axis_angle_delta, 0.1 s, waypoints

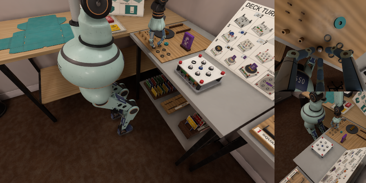R 284 -12 844, 0 0 -100, 2 -100 0, 33, tips 0 -24 146, 21 12 146, -21 13 146. Base. Camera -160 -632 1278, 30 56 -77, 89 -45 2

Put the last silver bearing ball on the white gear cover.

position: 0.0 -0.1 0.0; rotation: 0.99 0.09 0.10 0.2; gripper: 3.3; thumb: 0.0 0.0 0.0; index: 0.0 0.0 -0.1; middle: 0.0 0.0 0.0
base: 0.0 0.0 0.0
